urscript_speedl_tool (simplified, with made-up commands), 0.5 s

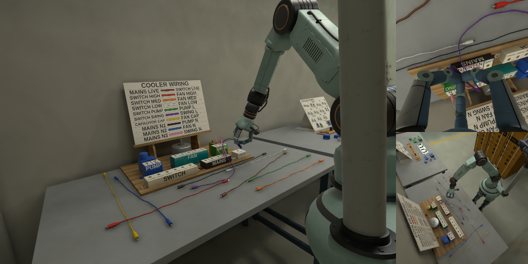R 182 289 970, -34 92 19, -93 -37 9, 0, tips 0 -8 130, 8 2 134, -8 1 134. Base. Camera 1227, -1 22 98, 100 6 0

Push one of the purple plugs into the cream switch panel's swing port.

speedl(in_tool([0.081, 0.183, 0.037, -0.54, -0.09, 0.28]), a=5)
rq_move(249)
set_thumb([0.000, 0.000, 0.000])
set_index([0.000, 0.000, 0.000])
set_middle([0.000, 0.000, 0.000])
set_base([0.000, 0.000, 0.000])
